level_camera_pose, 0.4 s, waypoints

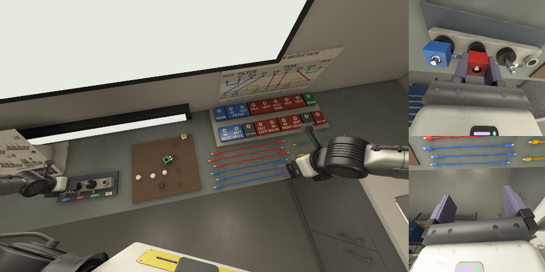R 307 506 93, -4 100 8, 94 1 33, 94. L -621 743 43, 0 100 1, 99 0 14, 33. Base. Head 12 69. Camera 838, 0 93 36, 100 0 0
R577627273496600508594501533094 L345686261500600501599500514033 B500500500 E500500

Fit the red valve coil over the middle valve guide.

L345688261500600501599500514000
